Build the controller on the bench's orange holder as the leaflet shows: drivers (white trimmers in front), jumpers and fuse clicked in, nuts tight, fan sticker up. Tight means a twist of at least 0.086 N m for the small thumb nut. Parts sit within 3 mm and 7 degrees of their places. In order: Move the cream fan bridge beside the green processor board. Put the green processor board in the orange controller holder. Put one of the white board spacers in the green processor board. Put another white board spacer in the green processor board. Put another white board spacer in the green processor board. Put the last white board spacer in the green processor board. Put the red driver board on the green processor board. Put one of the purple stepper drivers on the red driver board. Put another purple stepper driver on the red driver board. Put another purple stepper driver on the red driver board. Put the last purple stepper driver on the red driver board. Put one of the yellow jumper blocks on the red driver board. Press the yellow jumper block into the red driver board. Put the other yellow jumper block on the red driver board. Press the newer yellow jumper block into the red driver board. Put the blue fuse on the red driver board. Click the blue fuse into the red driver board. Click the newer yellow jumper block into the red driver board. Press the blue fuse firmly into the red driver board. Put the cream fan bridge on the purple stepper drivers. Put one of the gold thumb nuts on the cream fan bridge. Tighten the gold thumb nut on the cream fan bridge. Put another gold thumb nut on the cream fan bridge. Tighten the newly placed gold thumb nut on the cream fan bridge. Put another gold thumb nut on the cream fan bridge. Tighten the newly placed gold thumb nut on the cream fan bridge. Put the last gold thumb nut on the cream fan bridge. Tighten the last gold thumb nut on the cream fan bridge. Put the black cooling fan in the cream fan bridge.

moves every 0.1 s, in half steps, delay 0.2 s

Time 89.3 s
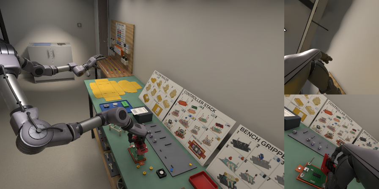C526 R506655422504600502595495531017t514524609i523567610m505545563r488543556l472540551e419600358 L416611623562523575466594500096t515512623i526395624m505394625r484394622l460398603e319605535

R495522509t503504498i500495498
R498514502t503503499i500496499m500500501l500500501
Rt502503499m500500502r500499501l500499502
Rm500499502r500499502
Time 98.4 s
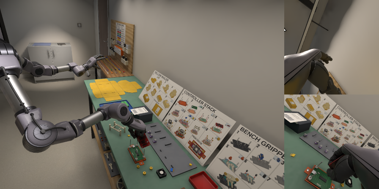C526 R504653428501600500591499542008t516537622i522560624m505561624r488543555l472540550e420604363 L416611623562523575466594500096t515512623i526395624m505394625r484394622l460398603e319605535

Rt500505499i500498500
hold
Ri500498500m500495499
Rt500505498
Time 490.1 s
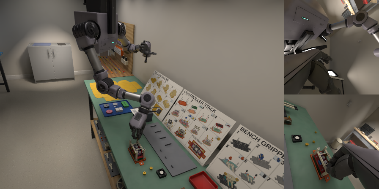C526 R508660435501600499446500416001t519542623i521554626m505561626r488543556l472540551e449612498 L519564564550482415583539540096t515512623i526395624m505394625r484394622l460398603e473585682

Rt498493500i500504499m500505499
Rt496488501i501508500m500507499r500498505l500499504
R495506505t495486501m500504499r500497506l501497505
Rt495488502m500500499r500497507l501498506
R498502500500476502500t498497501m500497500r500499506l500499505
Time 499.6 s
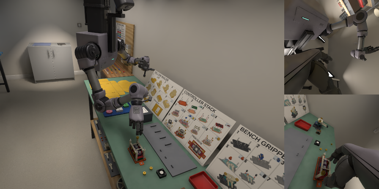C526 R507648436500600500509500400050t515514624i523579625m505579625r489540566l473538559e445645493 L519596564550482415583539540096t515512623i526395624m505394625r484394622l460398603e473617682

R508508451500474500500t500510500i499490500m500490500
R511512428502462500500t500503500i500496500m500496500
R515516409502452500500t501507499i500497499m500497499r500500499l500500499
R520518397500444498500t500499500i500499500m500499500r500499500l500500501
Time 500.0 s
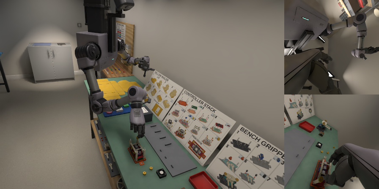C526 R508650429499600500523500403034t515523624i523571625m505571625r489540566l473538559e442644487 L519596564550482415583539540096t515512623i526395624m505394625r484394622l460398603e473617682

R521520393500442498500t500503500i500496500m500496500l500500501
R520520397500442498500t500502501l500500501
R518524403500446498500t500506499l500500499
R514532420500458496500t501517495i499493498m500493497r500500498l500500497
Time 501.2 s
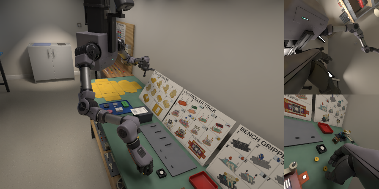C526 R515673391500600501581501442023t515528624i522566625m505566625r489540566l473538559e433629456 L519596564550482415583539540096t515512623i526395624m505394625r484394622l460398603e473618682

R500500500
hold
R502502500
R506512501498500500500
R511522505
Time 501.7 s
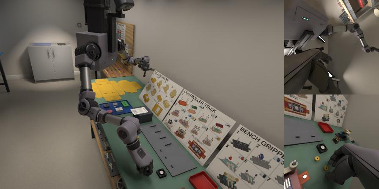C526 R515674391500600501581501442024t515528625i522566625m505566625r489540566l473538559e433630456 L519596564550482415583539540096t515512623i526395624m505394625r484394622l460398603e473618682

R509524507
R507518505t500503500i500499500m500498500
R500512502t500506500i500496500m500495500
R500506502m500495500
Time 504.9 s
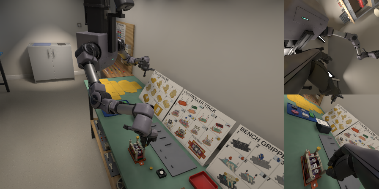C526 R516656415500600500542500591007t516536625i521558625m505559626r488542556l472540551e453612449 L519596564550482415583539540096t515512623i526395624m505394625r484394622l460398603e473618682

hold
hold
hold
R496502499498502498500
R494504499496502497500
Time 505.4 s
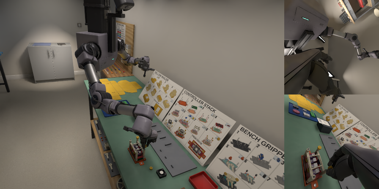C526 R516657416500600500542500591007t516536625i521558625m505559626r488542556l472540551e454612449 L519596564550482415583539540096t515512623i526395624m505394625r484394622l460398603e473618682

R496506499
R500506500
R504504500
R500506500
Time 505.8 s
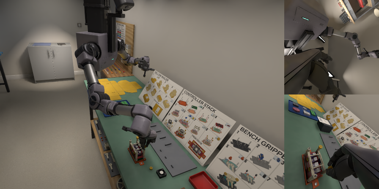C526 R515658415501600498543501590007t516536625i521558625m505559626r488542556l472540551e451614449 L519596564550482415583539540096t515512623i526395624m505394625r484394622l460398603e473618682

R498508500
R500508500
hold
hold
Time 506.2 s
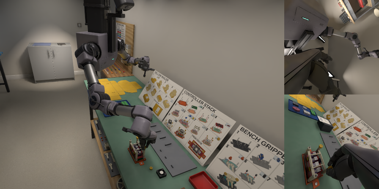C526 R515659415501600498543501590007t516536625i521558625m505559626r488542556l472540551e452614449 L519596564550482415583539540096t515512623i526395624m505394625r484394622l460398603e473618682

hold
R500502500
R500506500
hold
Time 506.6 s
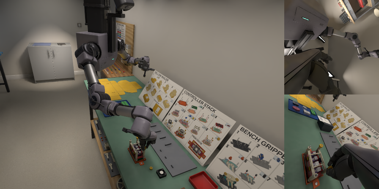C526 R516660415501600498543501590007t516536625i521558625m505559626r488542556l472540551e452614449 L519596564550482415583539540096t515512623i526395624m505394625r484394622l460398603e473618682

R500504500
R500502500
hold
hold
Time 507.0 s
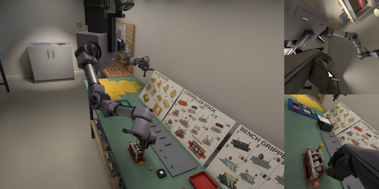C526 R516661415501600498543501590007t516536625i521558625m505559625r488542556l472540551e452614450 L519596564550482415583539540096t515512623i526395624m505394625r484394622l460398603e473618682

R500502500502546502500t500514495i500494498m500492497
R500500500502592502500t500517494i499493498m500491497r500501500
R500500502502610500500t500518494i499491497
R500500502502612498500t501517494m500491496
R502500502502614498500
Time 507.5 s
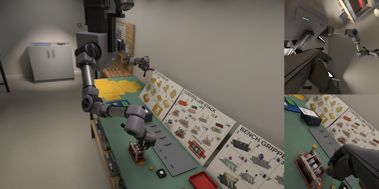C526 R515661415499600498569502572006t515537624i522559625m505558625r488543556l472540551e441619449 L519596564550482415583539540096t515512623i526395624m505394625r484394622l460398603e473618682

R502500502500610498500
R502500502500612498500
R504500500498612496500
R504500498498612498500
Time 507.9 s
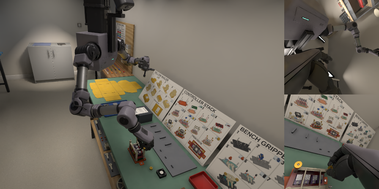C526 R516661416499600500599501488006t514537624i521558625m505558626r488543556l472540551e423628453 L519596564550482415583539540096t515512623i526395624m505394625r484394622l460398603e473617682

R502500498498610500500
R502500498498610500500t503518493
R502500498498614500500
R501500496498612502500
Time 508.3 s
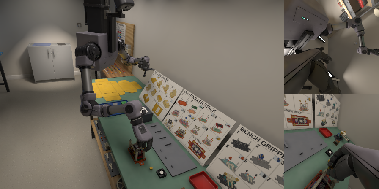C526 R516661416500600501558500419006t514537625i521558625m505558625r488543556l472540551e431639469 L519596564550482415583539540096t515512623i526395624m505394625r484394622l460398603e473618682

R501500496498612502500t502514495i500494498m500494497
R500500496498610502500t501505499i500498500m500498500
R500498498498602502500t500501500i500501500m500501500
R500498498498564502500t500501500
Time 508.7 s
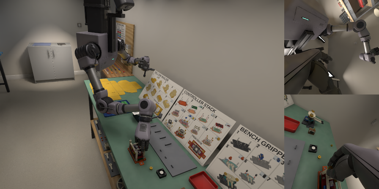C526 R517661415501600500480501402007t515536625i521557625m505557625r488543556l472540551e452638480 L519596564550482415583539540096t515512623i526395624m505394625r484394622l460398603e472618682

R498500500498512502500t500500499i500502500m500501500
R498500500500458502500i500502500m500501500
R498500500500418502500t501498499i500504500m500503500
R498500500500398500500t500497500i500504500m500505500
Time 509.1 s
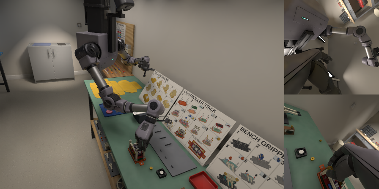C526 R517661415500600500451500413011t514534625i522559625m505559626r488543556l472540551e463631480 L519596564550482415583539540096t515512623i526395624m505394625r484394622l460398603e473618682

R498500502500388500500t500497500i500502500
R498500500500388500500i500499500m500502500
R498500500500388500500t500499500i500499500r500498504l500499504
R498498500502388498500r500497506l501498505
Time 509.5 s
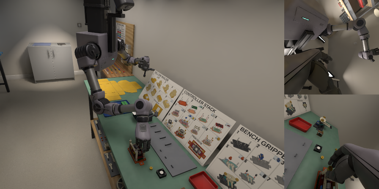C526 R516661416499600500523500403018t515531624i522563625m505564626r488543556l472540551e446639479 L519596564550482415583539540096t515512623i526395624m505394625r484394622l460398603e473617682

R498498500502388498500i500501500r500497507l501498506
R498498500502388500500t500501500r500499505l500499504
R498498500502388500500m500499500r500500504l500500503
R500498500504390498500l500500502
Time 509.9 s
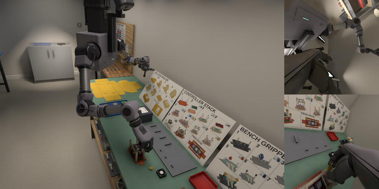C526 R516661416499600499588500452018t515530624i522562625m505564626r489540563l473538556e427637464 L519596564550482415583539540096t515512623i526395624m505394625r484394622l460398603e473617682

R500498498504390500500
R500498498504392500500r500500501
R500498498502390500500t500502500m500498499l500500501
R500498498502390500500t500505500i500497501m500494500
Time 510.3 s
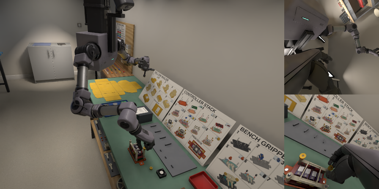C526 R516661415499600498595502532017t515531624i522563625m505563626r489540565l473538559e425626450 L519596564550482415583539540096t515512623i526395624m505394625r484394622l460398603e473618682

R502498500502398502500
R502496504502436502500t500505500i500501500m500501500
R499498504502486502500t500504500
R496502500500542502500t501505499i500495499m500497499
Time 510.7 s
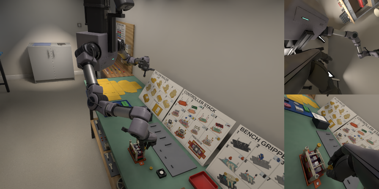C526 R516661415501600499548501588010t515534625i522561626m505558626r489540566l473538560e449616449 L519596564550482415583539540096t515512623i526395624m505394625r484394622l460398603e472618682

R498502500500584502500t502511496i499491498m500492498r500500498l500500498
R499500504502602500500t502515494i499488497m500489497r500500497
R500500504502610498500t502516493l500500497
R500500504502612498500t502516494r500500497
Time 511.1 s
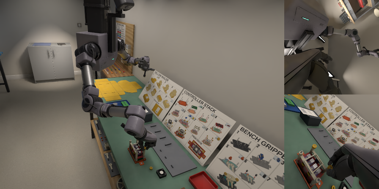C526 R516661415499600499576502564008t515536624i522560626m505558625r489540565l473538559e441619449 L519596564550482415583539540096t515512623i526395624m505394625r484394622l460398603e473618682

R502500504500612498500r500500497l500500498
R502500504500612498500l500500498
R502498502500612498500t502515495r500500497l500500498
R504500501498612498500
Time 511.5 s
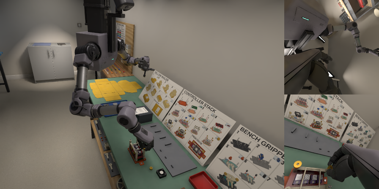C526 R516661415499600500599501488006t515537624i522560625m505557625r489540561l473538556e423628453 L519596564550482415583539540096t515512623i526395624m505394625r484394622l460398603e473617682

R504500500498612498500t502516494r500501497l500501498
R502498500498614500500
R502498500498614500500
R504500498498614502500m500494497r500501498l500501498
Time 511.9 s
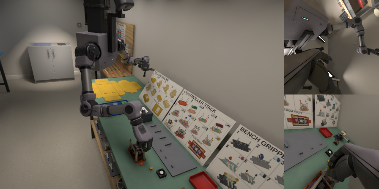C526 R516661416501600500559500419007t514536624i522559625m505556625r488541558l473538554e430639469 L519596564550482415583539540096t515512623i526395624m505394625r484394622l460398603e473618682

R504500498498612502500t501513496i499493498m500495498r500501499
R502498498498614502500t501505499i500498500m500499500l500499500
R502498498498604502500t500501500i500501500m500501500r500499501l500499501
R502498498498562502500t501500500i500501500
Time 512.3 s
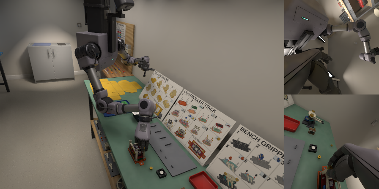C526 R516661416501600500479500402007t514536624i521559625m505556625r488542556l472539552e452638480 L519596564550482415583539540096t515512623i526395624m505394625r484394622l460398603e472618682

R500498500500512502500i500502500m500501500
R500500500500458500500t501500499i500502500m500501500
R500500500500418500500t501498499i500504500m500503500
R498500500500398500500t501497499m500504499
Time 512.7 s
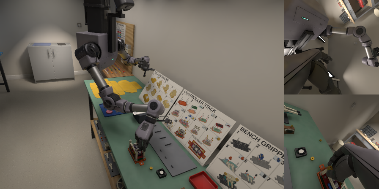C526 R516661415500600500450500413011t514534625i522561626m505558626r488541557l473538553e463631480 L519596564550482415583539540096t515512623i526395624m505394625r484394622l460398603e473618682

R498500500500392500500i500501500
R498500500500390500500t500499500m500501500r500500501l500500501
R498500502500386500500m500501501r500499503l500500503
R498500500502390500500r500499506l500499504
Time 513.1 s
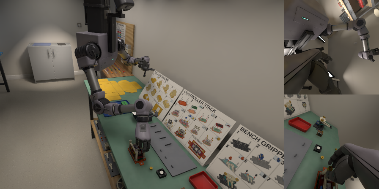C526 R516661415499600500524500403017t515531624i522564626m505562625r488541557l473538553e446639479 L519596564550482415583539540096t515512623i526395624m505394625r484394622l460398603e473617682

R500498500502390498500m500501500r500499506l500499504
R500498500502390498500r500500505l500499503
R498500500504390500500r500500503l500500502
R498500498504388500500l500500502
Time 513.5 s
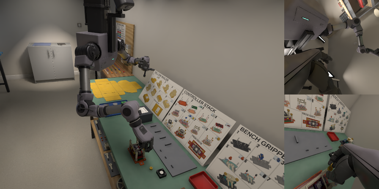C526 R516661416499600498588500452017t515531624i522563626m505563626r489540563l473537557e427637464 L519596564550482415583539540096t515512623i526395624m505394625r484394622l460398603e473617682

R498498496504390500500r500500501
R500498498504390500500
R500498498502390500500i500497500m500498500
R500498498502388500500t500503501i499494500m500495500
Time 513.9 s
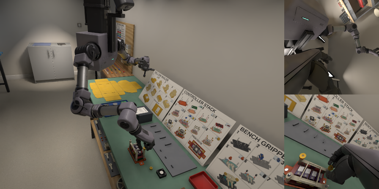C526 R515661415499600498595502531017t515531624i522563626m505563625r489540566l473537559e425626450 L519596564550482415583539540096t515512623i526395624m505394625r484394622l460398603e473618682

R500496500502396502500m500495500
R500496502502434502500t500504500i500499499m500494499
Rt500506500m500494500
R496500500502496504500t500501499m500495500
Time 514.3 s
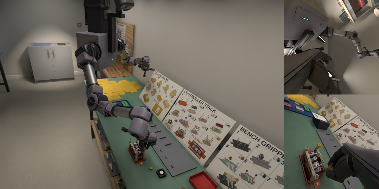C526 R516661415501600499547501588012t515533625i522560626m505559626r489540566l473537560e449616449 L519596564550482415583539540096t515512623i526395624m505394625r484394622l460398603e472618682

Rt501506498i499494499m500498498l500500499
Rt502512496i499491498m500494496r500500497l500500498
R498500500500508502500t502518494i499489497m500492495l500500497
R498500500498546500500t502516495i499492498m500493497r500500497
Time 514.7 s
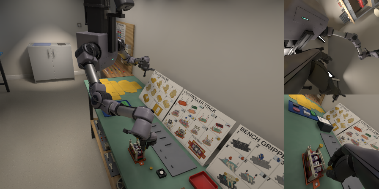C526 R516661415500600500542500591009t515534624i522559625m505557626r489540566l473537559e454613450 L519596564550482415583539540096t515512623i526395624m505394625r484394622l460398603e473618682

R498502500498588500500t503517494i499492497m500492496r500500497l500500498
R498500502500608500500t502514495m500494497l500500498
R500500502502612498500t502515495i499490497m500492496r500500497l500500498
R500500502501612496500i499490497r500501497l500500498
